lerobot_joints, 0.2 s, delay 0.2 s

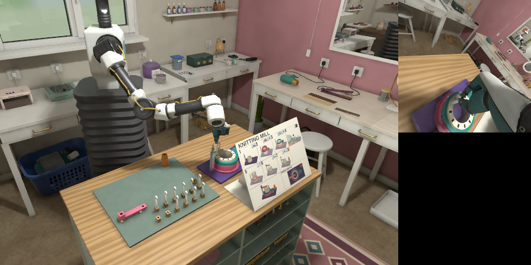R joints 32 35 70 68 -92 -67, 501 -384 956, 1 4 -100, 47 88 4, 0, tips 16 39 124, 16 54 125, 7 45 63, -10 43 56, -22 42 51. Torso joints 446. Base. Camera 224 -1509 1672, 14 85 -51, 99 -15 2
{"j1.pos": 31.5, "j2.pos": 35.2, "j3.pos": 70.3, "j4.pos": 68.3, "j5.pos": -91.8, "j6.pos": -67.4, "grip.pos": 0, "thumb_x.pos": 15.5, "thumb_y.pos": 38.9, "thumb_z.pos": 124.4, "index_x.pos": 16.3, "index_y.pos": 54.1, "index_z.pos": 125.4, "middle_x.pos": 6.6, "middle_y.pos": 45.1, "middle_z.pos": 62.6, "ring_x.pos": -10.0, "ring_y.pos": 42.6, "ring_z.pos": 55.9, "little_x.pos": -21.9, "little_y.pos": 42.1, "little_z.pos": 51.1, "t1.pos": 446.3, "forward.pos": 0.0, "left.pos": 0.0, "turn_left.pos": 0.0}

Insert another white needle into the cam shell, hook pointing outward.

{"j1.pos": 32.2, "j2.pos": 34.0, "j3.pos": 68.4, "j4.pos": 66.3, "j5.pos": -91.7, "j6.pos": -68.5, "grip.pos": 0, "thumb_x.pos": 16.2, "thumb_y.pos": 47.9, "thumb_z.pos": 121.2, "index_x.pos": 17.5, "index_y.pos": 46.5, "index_z.pos": 122.7, "middle_x.pos": 6.6, "middle_y.pos": 45.1, "middle_z.pos": 62.5, "ring_x.pos": -10.1, "ring_y.pos": 42.8, "ring_z.pos": 55.7, "little_x.pos": -21.5, "little_y.pos": 42.1, "little_z.pos": 51.2, "t1.pos": 446.3, "forward.pos": 0.0, "left.pos": 0.0, "turn_left.pos": 0.0}
